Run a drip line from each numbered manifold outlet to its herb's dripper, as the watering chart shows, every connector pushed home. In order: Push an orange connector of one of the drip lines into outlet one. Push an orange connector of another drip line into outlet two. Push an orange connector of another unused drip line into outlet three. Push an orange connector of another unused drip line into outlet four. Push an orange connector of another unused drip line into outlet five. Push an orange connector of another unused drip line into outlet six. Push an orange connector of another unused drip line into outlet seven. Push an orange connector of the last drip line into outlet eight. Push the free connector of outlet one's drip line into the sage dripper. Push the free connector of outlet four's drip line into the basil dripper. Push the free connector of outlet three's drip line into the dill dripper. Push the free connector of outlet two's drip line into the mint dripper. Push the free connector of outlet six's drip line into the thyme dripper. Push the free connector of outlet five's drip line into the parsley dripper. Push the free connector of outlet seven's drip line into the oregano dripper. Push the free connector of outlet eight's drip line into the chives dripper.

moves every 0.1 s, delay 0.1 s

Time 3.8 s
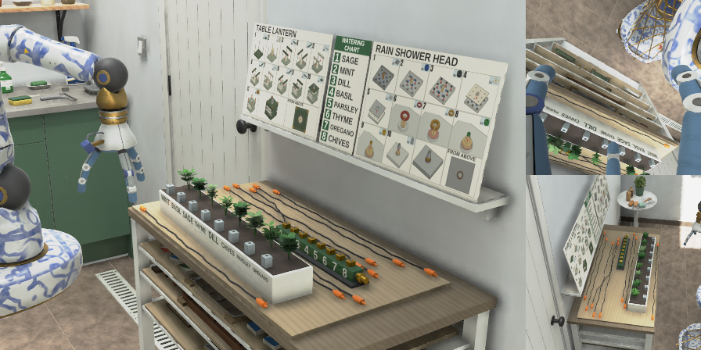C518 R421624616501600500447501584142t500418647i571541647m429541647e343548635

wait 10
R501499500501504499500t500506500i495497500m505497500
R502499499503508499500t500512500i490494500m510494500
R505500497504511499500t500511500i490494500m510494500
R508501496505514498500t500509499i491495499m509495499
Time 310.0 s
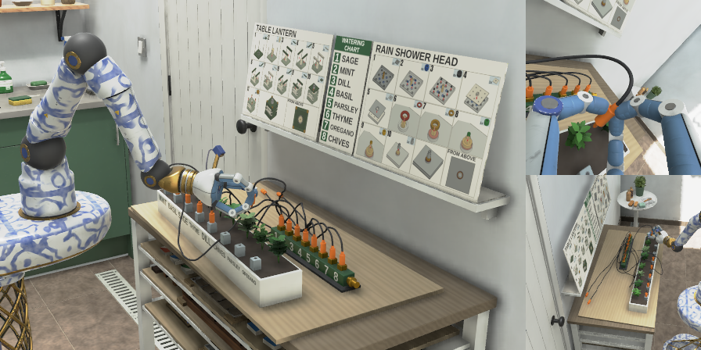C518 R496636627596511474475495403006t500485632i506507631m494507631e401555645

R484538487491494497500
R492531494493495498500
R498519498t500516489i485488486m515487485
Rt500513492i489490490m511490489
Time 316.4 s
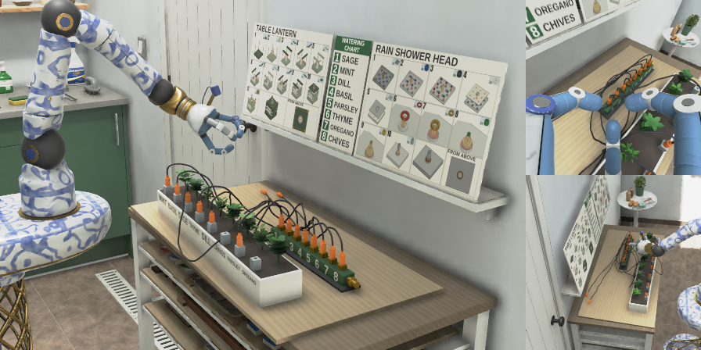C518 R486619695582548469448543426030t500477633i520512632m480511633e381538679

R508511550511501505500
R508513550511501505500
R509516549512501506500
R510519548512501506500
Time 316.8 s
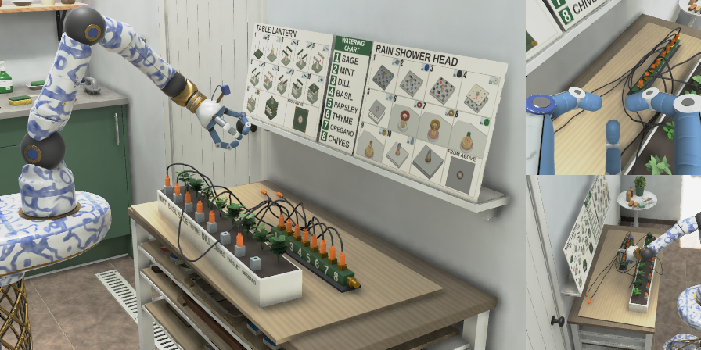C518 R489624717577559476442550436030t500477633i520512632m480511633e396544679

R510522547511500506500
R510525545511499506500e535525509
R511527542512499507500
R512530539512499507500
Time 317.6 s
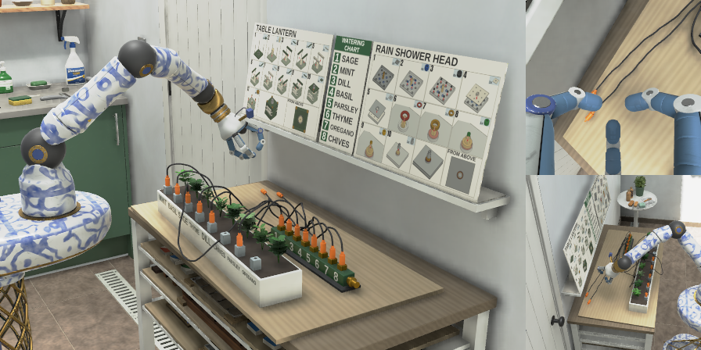C518 R497648754561579497430553453030t500477633i520512632m480511633e424566689

R514543525510496512500
R514544521509496514500
R514542516507495515500
R512533510505496514500
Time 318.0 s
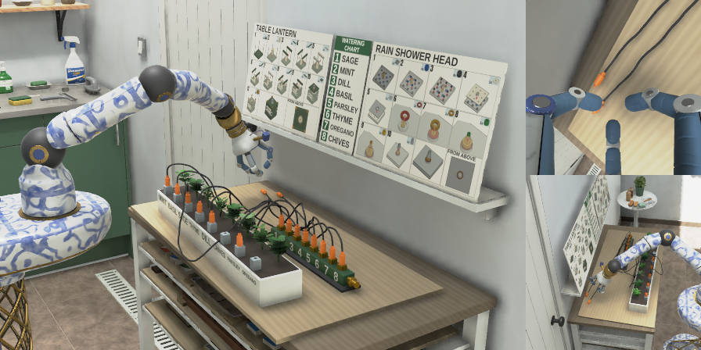C518 R502666765545589511422545456030t500477633i520512632m480511633e435583692

R509523505503496510500
R505511502502498505500
hold
R500500499500500500500
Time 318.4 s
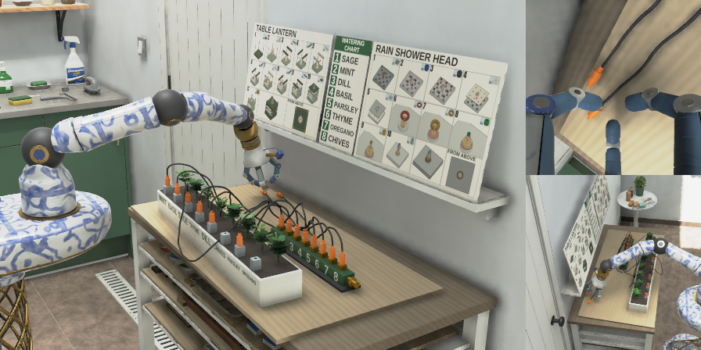C518 R506677768530594517418534454030t500477633i520512632m480511633e440597695

hold
hold
R500499500t500491504i493496502m507496502
hold
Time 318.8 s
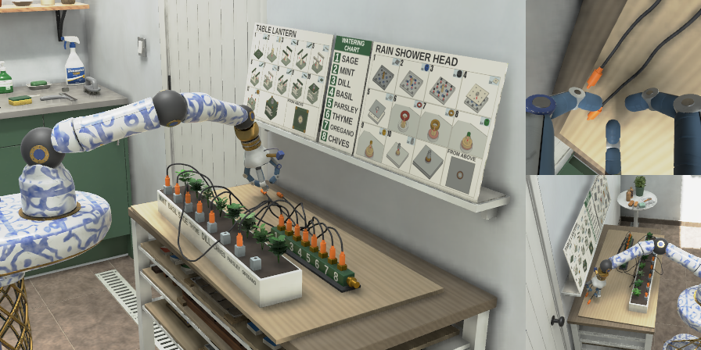C518 R506677768530594516418534454030t500477633i520512633m480511633e440597694

Ri488493492m512493492
Rt500497501i488493491m512493491
Ri489493491m512494491
Rt500499501i490494490m510494490
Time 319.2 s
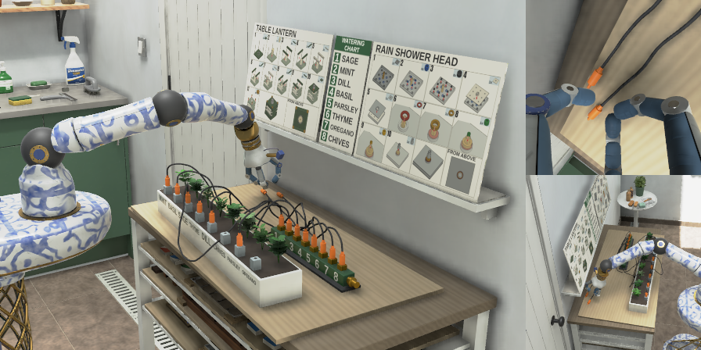C518 R506677768530594517418534454017t500468637i508504627m492503627e440597694

Ri490495490m511496490
Ri489496489m511497489
Rt500499501i489497489m511498489
hold
Rt500499501i489498489m511498489
hold
R500502500500500501500i488499489m512499489
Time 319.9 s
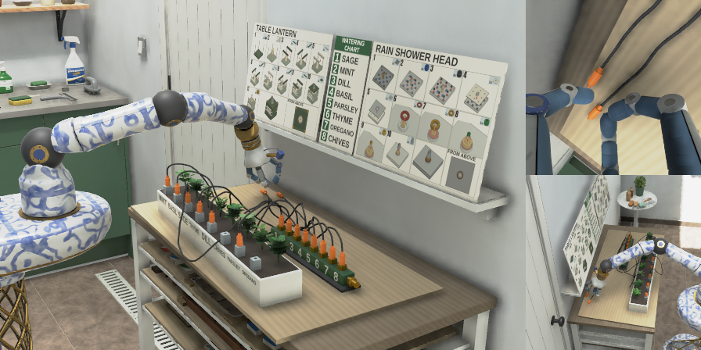C518 R506677768530594516418534454016t500466639i507499623m494497622e440597694

R498510500498500504500
R495519501496500507500
R495523501495500508500
R497521500496500507500
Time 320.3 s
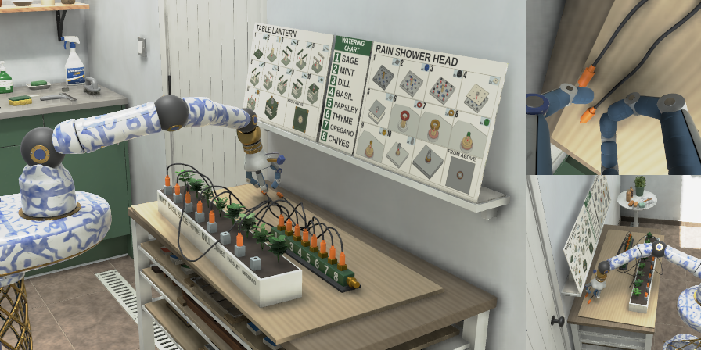C518 R504683768523596513416526453016t500466639i507498623m494497622e441601697

R499515500498500504500
R498509499
R492503496499500501500
R486500491
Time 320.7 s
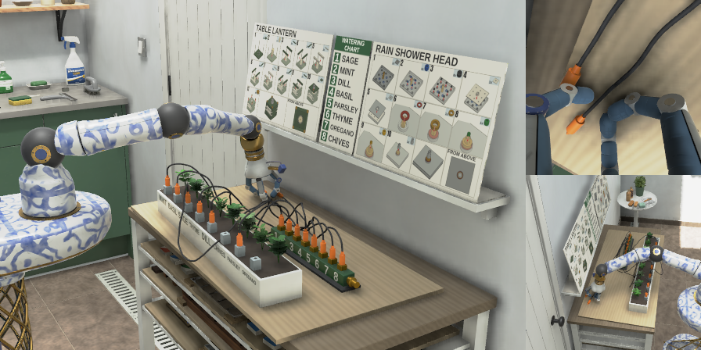C518 R503689768518598510415521452016t500466639i507498623m494497622e441607701

R481499488499500502500t500502498
R478499487499500502500
R477499487498500503500
R478499487e500489483
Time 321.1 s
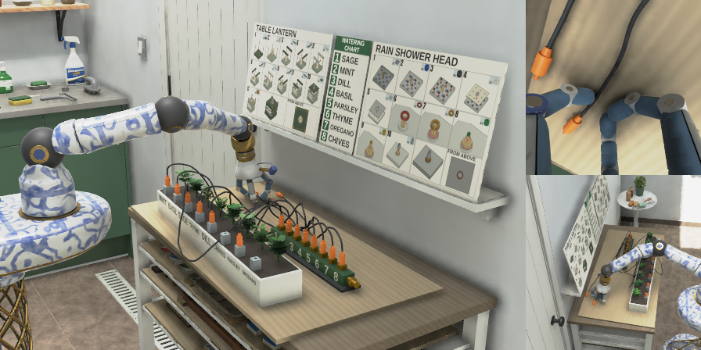C518 R495688763516598509414518452015t500467638i507498623m494497622e441602695

R482499490499500502500
R488498492
R497493496
R506487499
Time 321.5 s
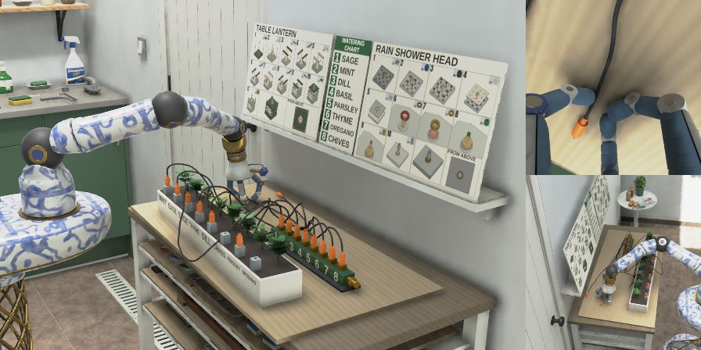C518 R488688759514599508414516452015t500467637i507498623m494497622e441597689

R521485500501500498500
R533487501503500495500m512500489
R543493501504500494500
R548498502504500494500
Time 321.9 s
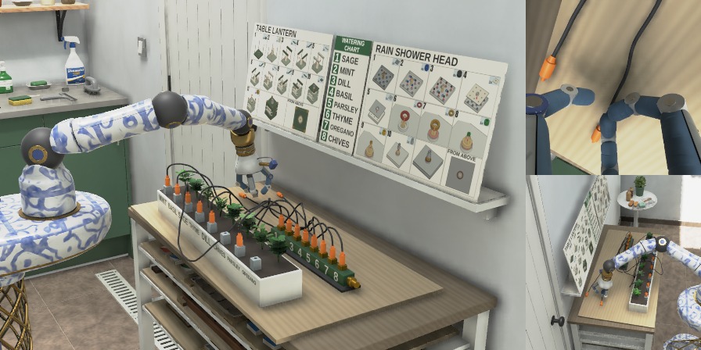C518 R499682759518598510415521452015t500468637i507499623m494497622e441597689

R546503502503500495500
R538506502502500495500i488499489
R522504501
R508501501
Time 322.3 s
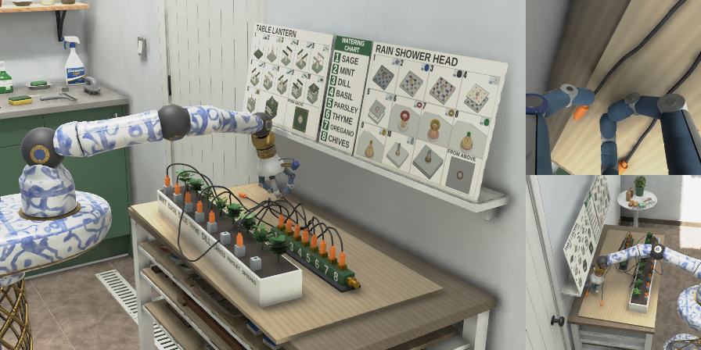C518 R516683760523596514416527453015t500468637i507498622m494497622e442607696

hold
Ri488499489
R501501500
R502508500
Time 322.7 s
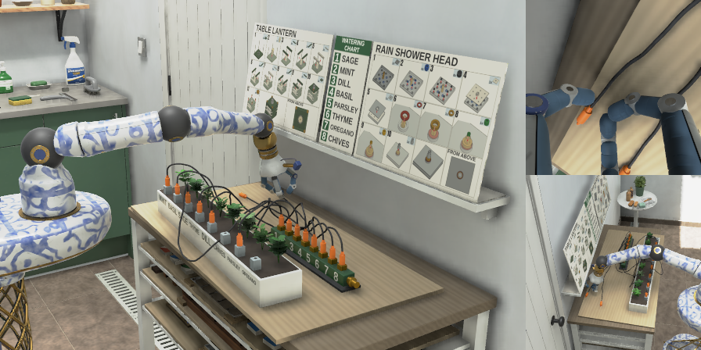C518 R517683760525596514416528453015t500468637i508498622m494497621e442609697

R503515500m512500489
R502514500
R499509499499500501500
R493504496499500502500i488499489
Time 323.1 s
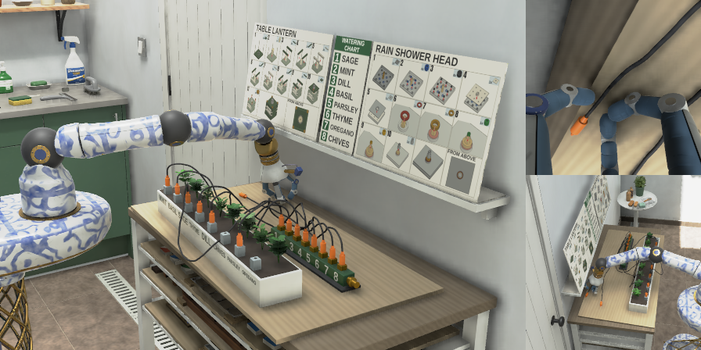C518 R518688760524596514416528453015t500468637i508498622m494497621e442612699

R488501493498500503500
R483498490497500505500
R480497489497500506500
R481498489497500506500
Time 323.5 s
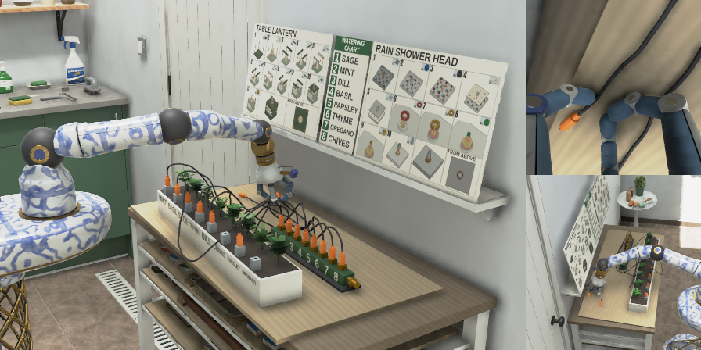C518 R512689757519598511415522452016t500467637i508498622m494497621e442610696

R482498489496500506500
R486498492497500506500
R490497495498500504500
R497493499
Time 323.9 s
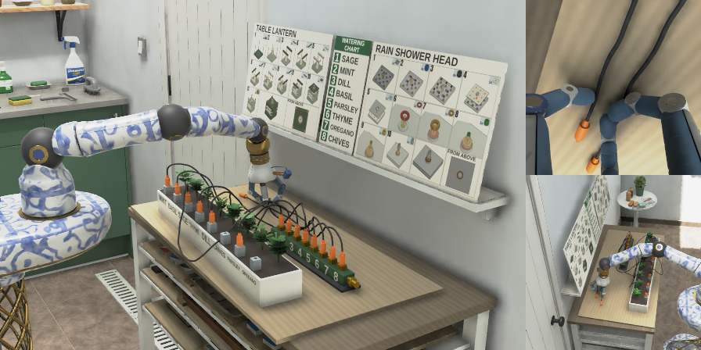C518 R505688753512599507414513452016t500467637i508498622m494497621e443606692

R500488503
R499483506499500501500
R496481507499500502500
R496486505
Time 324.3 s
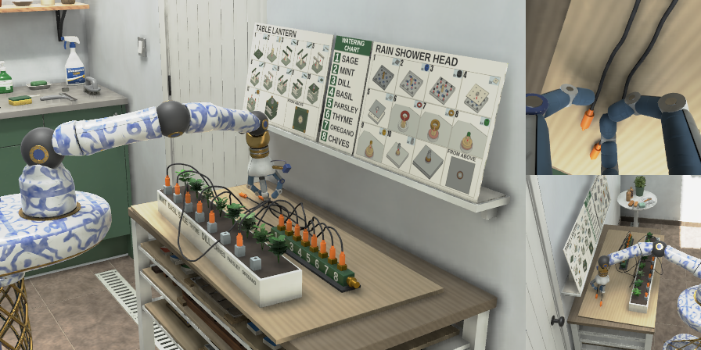C518 R504683754510599505413512451016t500467637i508498622m494497621e442604693

hold
hold
hold
R493500506500497502500t500504495i512513511m486514512
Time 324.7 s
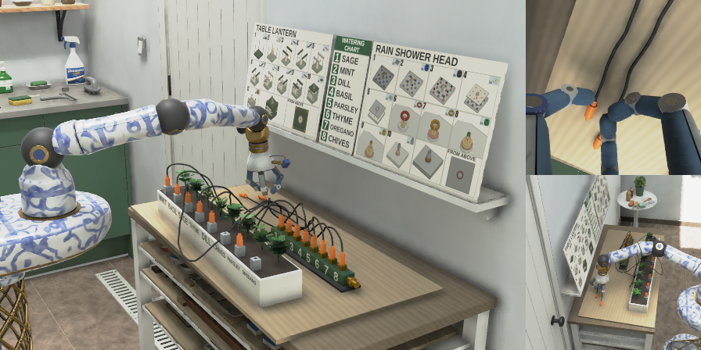C518 R503680755509599505413511451016t500467637i508498622m494497621e441603694

R487500513500495504500t500510495
R485501516500494505500t500500498i509509508m489510509
R485501516501494505500t500496499i506504503m494505503
R485500516501494504500t500501499m497502501
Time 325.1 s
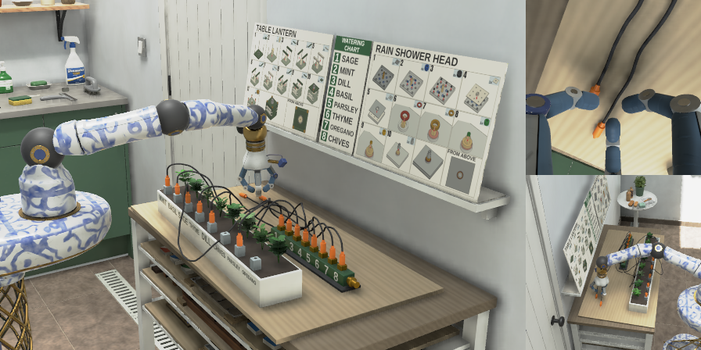C518 R498681760504600506416506445029t500472633i517510631m483509631e441604697

R485500516501494504500t500500501i500501500m500501500
R485501516500494505500t500504499i492496495m508496495
R486501515500494505500t500508496i484491490m516491490
R491500510t500505500i503501502m497501502
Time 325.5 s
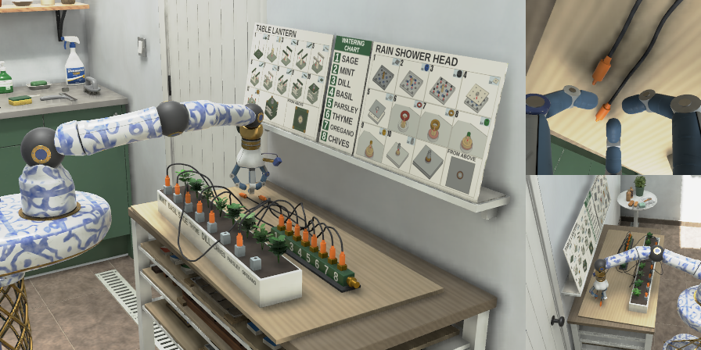C518 R492681767496600507421501438024t500473632i515509629m486509629e440606702

Rt500502501
Ri510506506
hold
hold
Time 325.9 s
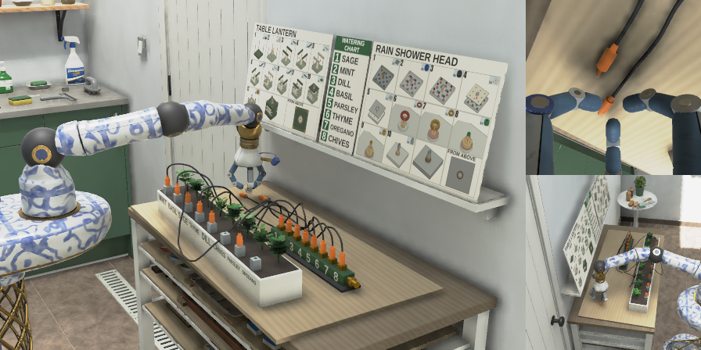C518 R490681769495600507423500437028t500477633i519511632m481510632e440607704

hold
hold
hold
R492509505501500501500
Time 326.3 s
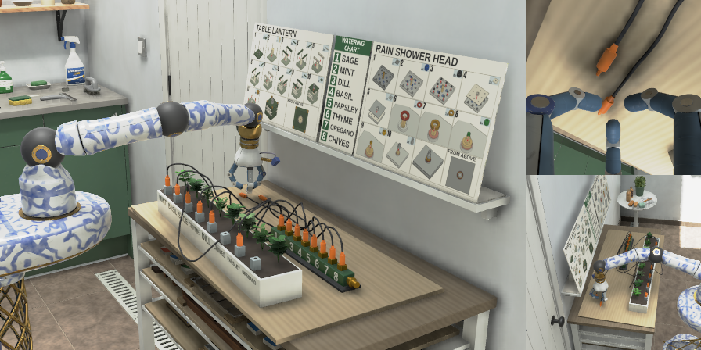C518 R490681769495600507423500437029t500477633i519511633m481511633e440607704

R486517509
R489517507
R496512502
R500508500
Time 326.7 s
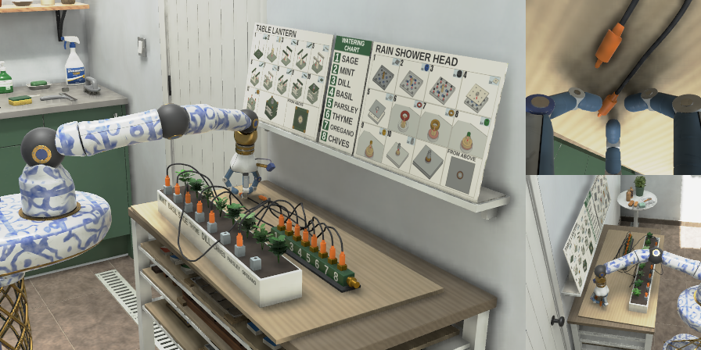C518 R486687772494600507423500437029t500477633i519511633m480511633e440609704

R500505500
R500503500
hold
hold
hold
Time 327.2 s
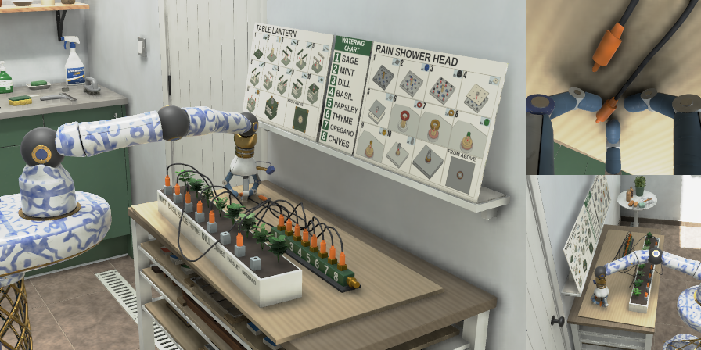C518 R486689771494600507423500437029t500477633i519511632m480511633e440610704

R500500500t500506500i497498501m505498500
R500499500
Rt500505500i496498501m505498500
Rt500504500i496497500m504497500
R500501500i495497500m504497500
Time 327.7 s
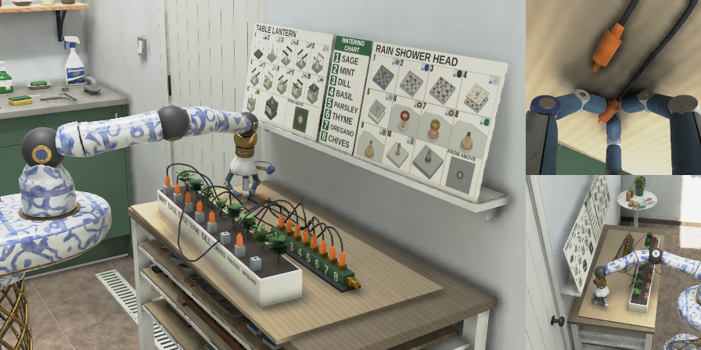C518 R486688771494600507423500437019t500483633i516509633m485509633e440610704

Rt500498500i495497500m500500499
R500501500i498499500m499500499
R500502500t500507496i493496495m509494494
Rt500514492i486491488m517490488
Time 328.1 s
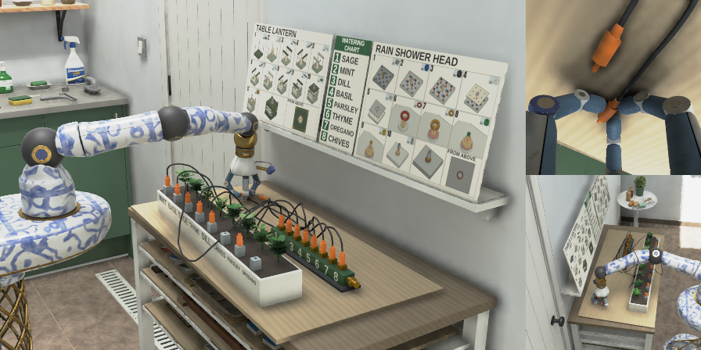C518 R486689771494600508423500437017t500482633i512507633m486509632e440610704

R500502501t500517489i481489482m520488483
Rt500515490i484489486m516489486
R500499500t500511494i489491492m509491492
R500495500
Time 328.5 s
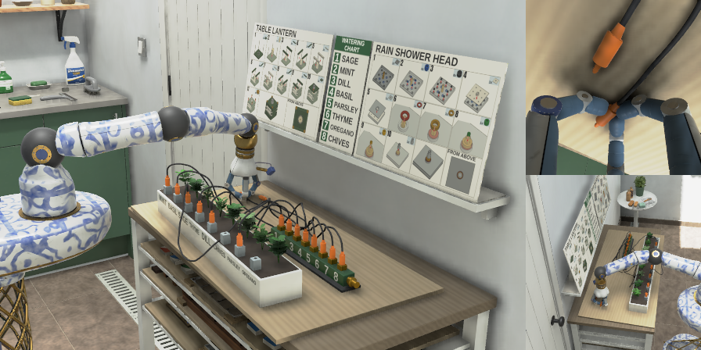C518 R486689772494600508423500437007t500485631i508507630m495508629e440610704

R500490499t500512494i489491491
R500485499m509490491
R501481498
R501487498
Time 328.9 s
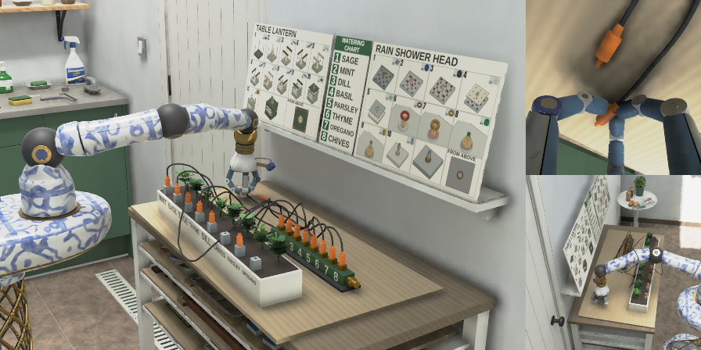C518 R486685771494600508423500437007t500485632i508507631m494508630e440608704

R500495499
hold
hold
R500491499500500495500
R499483497501500489500
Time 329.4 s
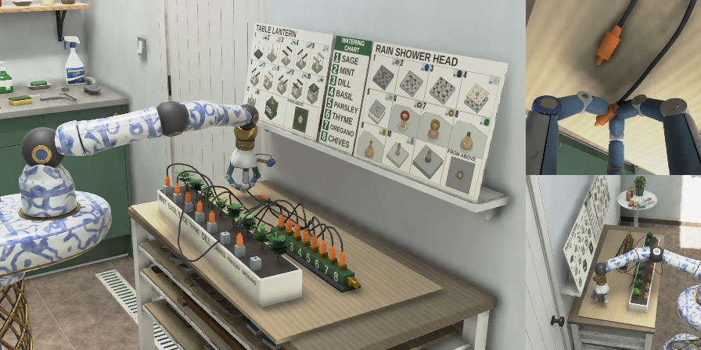C518 R487682771494600508423500437007t500485632i508507631m494508630e440607703

R499475492501499484500
R501471488501499482500
R504469485500499481500
R505470481500499481500e487461476
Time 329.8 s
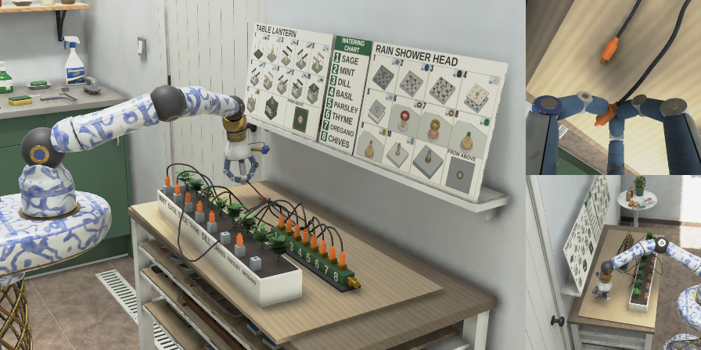C518 R487673768515598509425517436007t500485632i508507631m494508630e438592694

R508470477499499482500t500513492i488490489m511489490
R510470473499499482500i488490490m510490490
R512470470499499482500i487490489m511489490
R514471467498499482500
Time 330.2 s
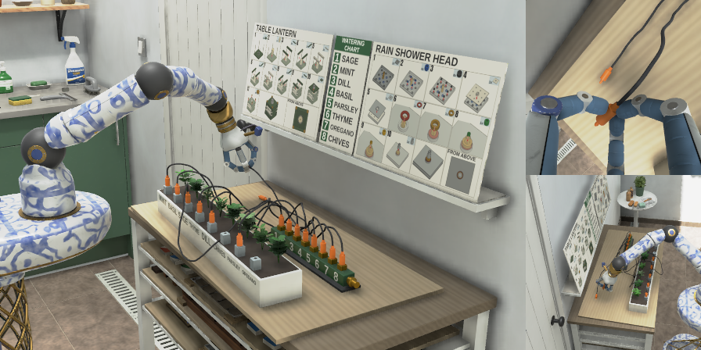C518 R491660759542591509434537435007t500485632i508507631m495508630e432576685

R516471463497499481500i488490490m510490491
R517472460497499481500t500514492i487490489m511489489e476473481
R518473458497500482500e478477481
R520474456496500483500t500513492i488490489m510490490e479480483
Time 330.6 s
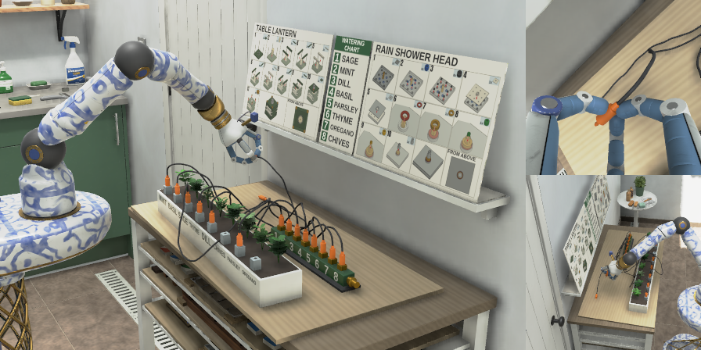C518 R498647744565576507447551432007t500485632i508507631m495508631e421562676

R520475455496500483500t500515491i486489488m512488488e480484484
R520476454496500483500t500513492i488490489m510489490e482488482
R520477453496500484500t500515491i486489488m512488488e486492481
R520479453495500485500t500516489i484488485m514487485
